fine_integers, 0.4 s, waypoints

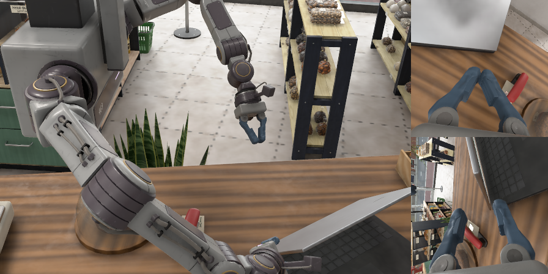R 462 -281 200, 30 79 -53, 42 -61 -67, 36. L 429 59 252, 28 -69 -66, -91 -42 6, 0. Base. Camera 359 -947 922, -5 83 -55, 100 6 0
46223,-28082,20029,-21670,-3120,-5930,3600,42889,5871,25207,21178,-13162,9020,0,0,0,0

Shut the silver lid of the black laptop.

49980,-26869,19513,-21433,-3330,-5777,3600,42899,5806,25286,21164,-13177,9011,0,-6,1,0
